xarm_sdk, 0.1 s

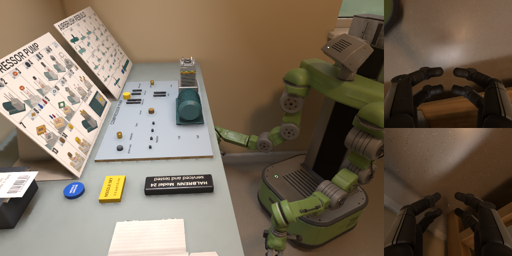R 343 -517 125, 6 -5 -100, 89 46 3, 26, tips 18 -21 147, 18 21 146, -18 21 147, -18 -21 147. L 490 238 288, 0 0 -100, 60 80 0, 16, tips 18 16 130, 18 -16 130, -18 -15 131, -18 15 131. Base. Camera 1023 625 1278, -35 -76 -55, -91 42 0
right.set_servo_cartesian([342.9, -516.7, 125.4, 178.2, 4.0, 117.0])
right.set_gripper_position(173)
right.move_thumb(18.2, -20.9, 146.8)
right.move_index(18.4, 20.8, 146.2)
right.move_middle(-18.4, 20.7, 146.6)
right.move_ring(-18.4, -20.6, 146.6)
left.set_servo_cartesian([489.7, 237.7, 288.5, 179.8, 0.0, 143.3])
left.set_gripper_position(107)
left.move_thumb(18.4, 16.0, 130.3)
left.move_index(18.4, -15.9, 130.3)
left.move_middle(-18.4, -15.4, 130.8)
left.move_ring(-18.4, 15.1, 130.5)
base.move(0.0, 0.0, 0.0)

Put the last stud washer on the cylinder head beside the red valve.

right.set_servo_cartesian([343.0, -516.8, 124.6, 178.2, 4.0, 117.0])
right.set_gripper_position(167)
right.move_thumb(18.2, -18.9, 146.8)
right.move_index(18.4, 21.1, 146.3)
right.move_middle(-18.4, 19.7, 146.6)
right.move_ring(-18.4, -19.6, 146.6)
left.set_servo_cartesian([489.8, 237.7, 288.0, 179.8, 0.0, 143.2])
left.set_gripper_position(109)
left.move_thumb(18.4, 15.9, 130.3)
left.move_index(18.4, -16.0, 130.2)
left.move_middle(-18.4, -15.5, 130.7)
left.move_ring(-18.4, 15.2, 130.4)
base.move(0.2, -0.1, 0.0)
